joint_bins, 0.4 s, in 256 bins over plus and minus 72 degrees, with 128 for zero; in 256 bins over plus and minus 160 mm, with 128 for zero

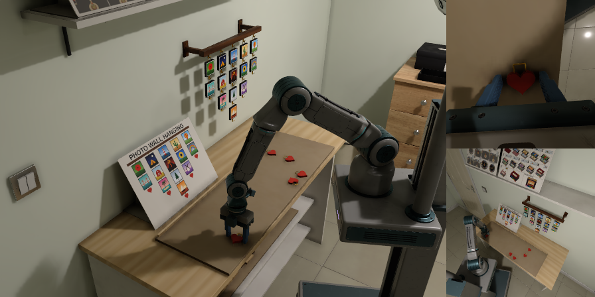R joints -21 51 -3 108 6 22 127, 514 151 26, -1 0 -100, -91 41 1, 60. Torso joints 599. Base. Camera 388 1290 1061, 13 -85 -50, -99 -14 -1

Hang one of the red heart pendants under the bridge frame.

128 128 128 128 128 128 128 85 128 128 128 128
